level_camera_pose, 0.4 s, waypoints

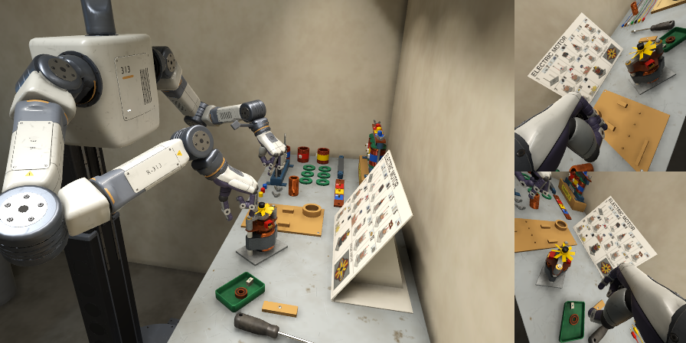R -44 427 743, 0 100 0, 95 0 31, 25, tips 15 19 125, 15 75 125, 6 43 74, -9 40 66, -21 39 59. L 42 482 1120, -3 100 1, -73 -3 69, 0, tips 21 -43 80, 18 -44 123, 6 -44 74, -10 -41 66, -22 -39 60. Base. Camera 644, 0 39 92, 100 1 0
R489607436500600500595500531025t500500500i500500500m500500500r500500500l500500500 L510620530497600501427497569000t500500500i500500500m500500500r500500500l500500500 B500500500

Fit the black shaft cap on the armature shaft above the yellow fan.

R483613421500600500595501530024t500501500i500499500r500500499l501500499 L510620530498600501427497568000t500499500i500498500l500500499
